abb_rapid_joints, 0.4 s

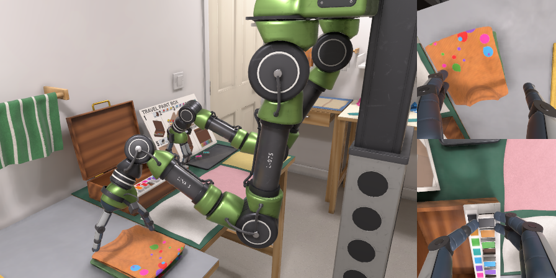R joints -16 19 97 -10 -77 -167, 617 -88 95, 0 0 -100, -100 -2 0, 24, tips 0 -21 145, 12 21 146, -12 20 147. L joints 20 -1 127 -29 -97 -141, 417 400 117, 0 0 -100, 34 94 0, 126, tips 0 75 145, 12 -74 147, -12 -74 147. Torso joints 603. Base. Camera -167 873 640, 52 -78 -34, -84 -54 -2
T_ROB_R: MoveAbsJ [-15.9,19.0,97.0,-9.9,-77.0,-166.5], vmax, fine, tool0;
T_ROB_R: g_MoveTo 24.3;
T_ROB_R: Set_thumb [0.0,-21.0,144.7];
T_ROB_R: Set_index [11.5,21.1,146.3];
T_ROB_R: Set_middle [-11.5,19.8,146.5];
T_ROB_L: MoveAbsJ [20.0,-1.0,127.2,-29.5,-96.8,-141.4], vmax, fine, tool0;
T_ROB_L: g_MoveTo 126.1;
T_ROB_L: Set_thumb [0.0,75.2,145.4];
T_ROB_L: Set_index [11.5,-74.1,146.5];
T_ROB_L: Set_middle [-11.5,-74.1,146.5];
Set_torso [603.0];
Set_base [0.0,0.0,0.0];

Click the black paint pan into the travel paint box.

T_ROB_R: MoveAbsJ [-16.0,18.8,96.7,-10.0,-76.5,-166.3], vmax, fine, tool0;
T_ROB_R: g_MoveTo 9.9;
T_ROB_R: Set_thumb [0.0,-5.3,138.9];
T_ROB_R: Set_index [11.5,10.0,142.3];
T_ROB_R: Set_middle [-11.5,6.8,142.5];
